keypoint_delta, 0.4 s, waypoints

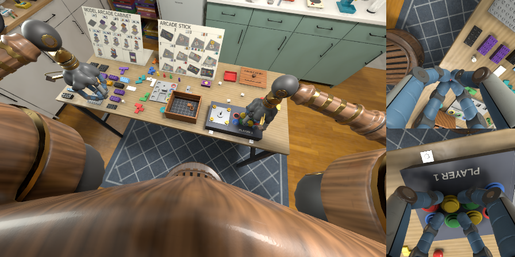R 334 646 332, 0 100 0, -37 0 93, 42, tips 0 -31 179, 30 0 179, 0 30 178, -30 0 178. L -460 532 422, 0 100 0, -89 0 45, 5, tips 0 12 178, 13 0 177, 0 -12 178, -11 0 178. Base. Camera 1521, 1 91 41, 100 -1 0

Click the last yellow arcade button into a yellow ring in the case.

R501484500490500522507500480t500513500i488500500m500489500r512500500 L500500500504500498496500502t500498499i498500500m500503499r503500498 B500500500
